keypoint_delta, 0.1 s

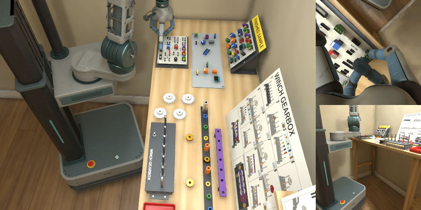R 15 873 1086, 0 100 0, 7 0 100, 84, tips 0 -126 136, 13 0 154, 0 -23 109, -13 0 154. Base. Camera 1725, -1 81 59, 100 1 0

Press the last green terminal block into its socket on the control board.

R500501500500500505499500496t500500500i486500492m500500500r514500492 B500500500
